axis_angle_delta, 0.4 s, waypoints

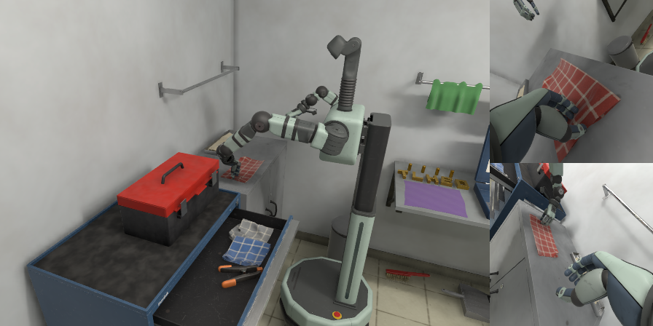R 363 -306 1076, 17 12 -98, 80 56 21, 22, tips 13 22 104, 18 57 105, 3 56 105, -11 57 103. L 544 92 914, 0 0 -100, 9 100 0, 21, tips 13 -22 105, 18 -56 105, 3 -56 106, -11 -57 102. Base. Camera -22 1515 1734, 30 -85 -44, -94 -35 2

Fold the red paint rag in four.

right position: 0.0 0.0 0.0; gripper: 2.2; thumb: 0.0 0.0 0.0; index: 0.0 0.0 -0.1; middle: 0.0 0.0 0.0; ring: 0.0 0.0 0.0
left position: -0.1 0.0 -0.2; rotation: -0.40 0.92 0.03 0.2; gripper: 0.5; thumb: 0.0 -0.9 -0.1; index: 0.0 0.8 0.0; middle: 0.0 0.9 -0.1; ring: 0.0 0.6 0.0
base: 0.0 0.0 0.0
